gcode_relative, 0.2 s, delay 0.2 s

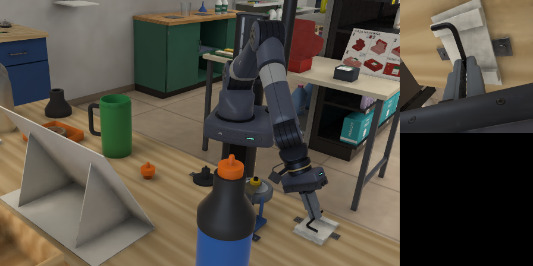R 627 339 835, 22 45 -86, -38 -78 -50, 5. Base. Camera 1564 264 1438, -88 -24 -40, -28 96 5

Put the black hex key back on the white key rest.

G91 G1 X-0.5 Y-0.1 Z-2.1 A0.0 B0.0 C0.0 S0.2
